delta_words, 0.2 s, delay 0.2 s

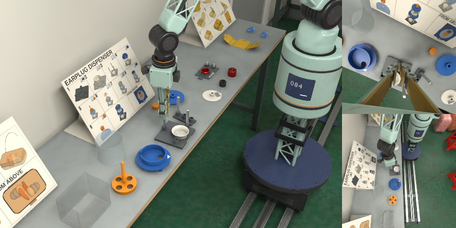R -24 1040 1318, 0 100 0, 23 0 97, 10. Base. Camera 1141, 0 62 78, 100 0 0

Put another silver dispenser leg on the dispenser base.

R down 2 tipaway 0 open 22 B500500500
